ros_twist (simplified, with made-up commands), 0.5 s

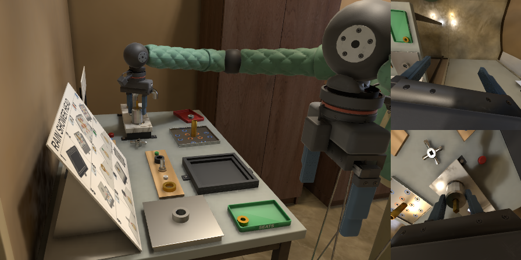R 884 -329 99, 0 0 -100, 96 -29 0, 44. L 560 469 252, 0 0 -100, 0 100 0, 110. Base. Camera 784 811 493, -10 -92 -38, -99 9 5

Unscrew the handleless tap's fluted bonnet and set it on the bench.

right_twist: {linear: {x: -0.001, y: 0.000, z: 0.000}, angular: {x: 0.00, y: 0.00, z: 2.01}}
right_gripper: {position: 0.034}
left_twist: {linear: {x: 0.000, y: 0.000, z: 0.000}, angular: {x: 0.00, y: 0.00, z: 0.00}}
left_gripper: {position: 0.110}
cmd_vel: {linear: {x: 0.000, y: 0.000}, angular: {z: 0.000}}
